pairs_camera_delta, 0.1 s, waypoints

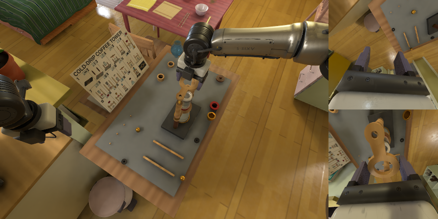R 96 -109 599, 1 45 89, 86 46 -24, 73. L -301 62 441, 0 45 89, 96 -25 13, 61. Base. Head -15 63. Camera 837, 0 -45 -89

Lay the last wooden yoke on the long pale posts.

R: position x=+1 y=+4 z=+7 rotation rx=-0.1 ry=-0.1 rz=-0.3 grip=-13 | L: position x=+0 y=+0 z=+0 rotation rx=+0.0 ry=-0.1 rz=-0.4 | base forward=+0 left=+0 turn_left=+0.0 | head pan=+0.2 tilt=+0.0
